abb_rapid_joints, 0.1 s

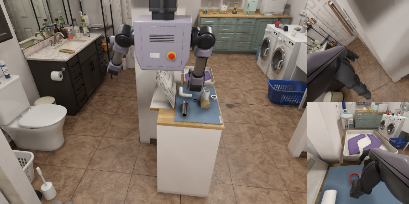R joints 10 -3 76 10 -43 30, 572 -193 56, 17 51 -85, 92 -40 -5, 30, tips 16 15 109, 24 78 110, 5 43 75, -11 40 67, -27 37 60. L joints 25 25 92 25 -79 1, 593 425 264, 0 0 -100, -100 0 0, 96, tips 15 12 123, 26 -105 124, 5 -106 125, -16 -106 122, -40 -102 103. Torso joints 713. Base. Camera -1097 -103 919, 83 12 -54, 14 -99 -2
T_ROB_R: MoveAbsJ [10.3,-2.9,76.0,10.4,-42.8,30.0], vmax, fine, tool0;
T_ROB_R: g_MoveTo 30.3;
T_ROB_R: Set_thumb [15.6,15.3,109.1];
T_ROB_R: Set_index [23.7,77.7,110.0];
T_ROB_R: Set_middle [5.0,43.5,74.6];
T_ROB_R: Set_ring [-11.3,40.1,66.6];
T_ROB_R: Set_little [-27.0,37.5,60.0];
T_ROB_L: MoveAbsJ [24.8,24.9,91.8,24.7,-79.4,0.7], vmax, fine, tool0;
T_ROB_L: g_MoveTo 96.0;
T_ROB_L: Set_thumb [15.0,11.9,123.1];
T_ROB_L: Set_index [25.9,-105.4,124.4];
T_ROB_L: Set_middle [5.0,-106.2,125.3];
T_ROB_L: Set_ring [-16.1,-106.4,121.6];
T_ROB_L: Set_little [-39.7,-102.0,103.2];
Set_torso [713.2];
Set_base [0.0,0.0,0.0];

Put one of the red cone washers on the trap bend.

T_ROB_R: MoveAbsJ [10.8,-2.6,74.6,12.4,-42.0,28.4], vmax, fine, tool0;
T_ROB_R: Set_thumb [15.5,14.4,108.4];
T_ROB_R: Set_index [23.5,77.8,109.9];
T_ROB_R: Set_middle [5.0,43.4,74.6];
T_ROB_R: Set_ring [-11.3,40.8,66.2];
T_ROB_R: Set_little [-27.1,36.7,59.5];
T_ROB_L: MoveAbsJ [24.8,25.0,91.8,24.8,-79.4,0.8], vmax, fine, tool0;
